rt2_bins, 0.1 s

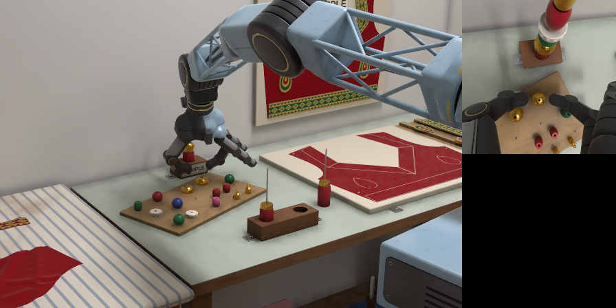R 1043 -200 42, 26 -18 -95, -34 -94 8, 34, tips 0 -30 158, 30 125 157, 0 27 160, -30 125 157. Camera -307 873 696, 71 -62 -34, -66 -76 0

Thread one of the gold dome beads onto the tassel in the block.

0 126 128 127 128 128 128 197 128 128 128 128 128 128 128 128 128 128 128 128
